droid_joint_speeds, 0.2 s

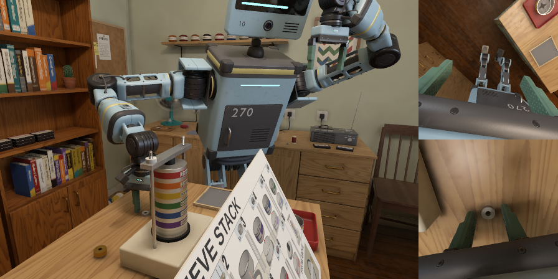R joints 94 88 -100 115 -104 65 -119, 344 -471 20, 0 -1 -100, -51 -86 0, 42. L joints 137 32 -66 109 126 -115 90, 339 136 455, 0 0 -100, 0 -100 0, 110. Torso joints 445. Base. Camera 1064 -498 421, -92 29 -25, 30 95 2

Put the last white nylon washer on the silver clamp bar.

[-0.04, -0.02, -0.02, -0.02, -0.03, -0.05, 0.02, 0.62, 0.00, 0.00, 0.00, 0.00, 0.00, 0.00, 0.00, 0.00, 0.000, 0.000, 0.000, 0.00]
